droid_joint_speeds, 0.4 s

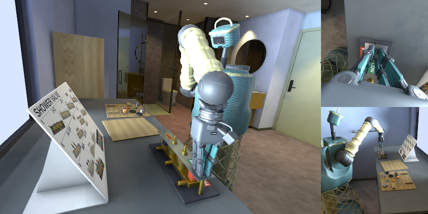R joints 131 -17 34 68 -16 -63 170, 794 245 90, -1 0 -100, 79 -61 -1, 14. Torso joints 496. Base. Camera 1201 390 364, -76 -60 -25, -63 77 9

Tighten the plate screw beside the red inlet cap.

[0.01, 0.00, 0.00, 0.00, 0.01, -0.01, 0.01, 0.87, 0.000, 0.000, 0.000, 0.000]
